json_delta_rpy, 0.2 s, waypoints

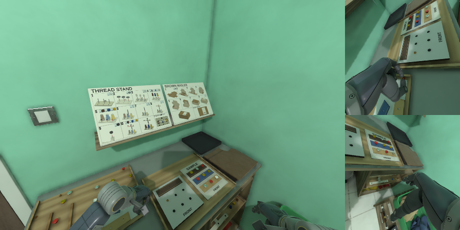R 345 -363 107, 5 -4 -100, 95 -31 6, 96, tips 15 -12 123, 21 106 124, 4 106 125, -13 107 122, -28 104 102. L 493 85 59, -1 0 -100, -87 48 1, 0, tips 17 -35 106, 20 -56 108, 7 -44 63, -10 -43 57, -22 -42 51. Base. Camera 125 -10 635, 94 -10 -33, -10 -99 0

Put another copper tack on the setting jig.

{"right": {"position": {"x": 0.0, "y": -0.1, "z": -0.1}, "rotation": {"roll": 0.1, "pitch": 0.0, "yaw": 0.0}}, "left": {"position": {"x": 23.5, "y": -47.6, "z": -0.6}, "rotation": {"roll": -0.1, "pitch": -0.5, "yaw": 3.6}, "grip": 0.01, "thumb": {"thumb_x": 1.1, "thumb_y": -7.3, "thumb_z": -3.5}, "index": {"index_x": 0.4, "index_y": 6.6, "index_z": -3.7}, "middle": {"middle_x": 0.0, "middle_y": 0.0, "middle_z": 0.4}, "ring": {"ring_x": -0.1, "ring_y": -0.2, "ring_z": -0.2}, "little": {"little_x": 0.4, "little_y": -0.2, "little_z": 0.1}}}
